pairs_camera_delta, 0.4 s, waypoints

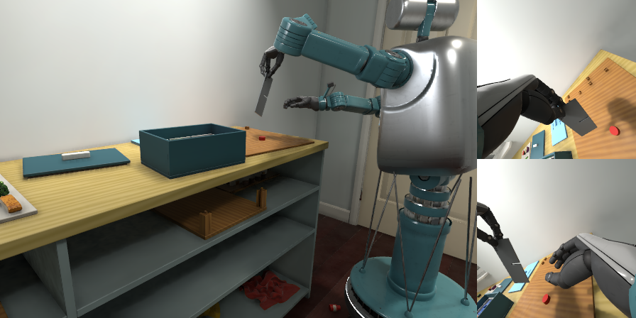R 222 -232 1318, -78 31 -55, -62 -23 75, 19, tips 15 30 124, 24 63 126, 6 63 125. L 119 -339 1224, -30 95 9, 79 30 -54, 0, tips 15 -40 124, 24 -51 126, 6 -52 125. Base. Camera 1068, 2 -96 -27

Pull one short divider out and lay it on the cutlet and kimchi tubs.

R: position x=+0 y=+0 z=+1 thumb thumb_x=+0 thumb_y=+0 thumb_z=+0 index index_x=+0 index_y=+0 index_z=+0 | L: position x=-133 y=+6 z=-82 rotation rx=+6.5 ry=-16.6 rz=-4.2 thumb thumb_x=+9 thumb_y=-47 thumb_z=-34 index index_x=-9 index_y=+27 index_z=-16 middle middle_x=-3 middle_y=+25 middle_z=-17
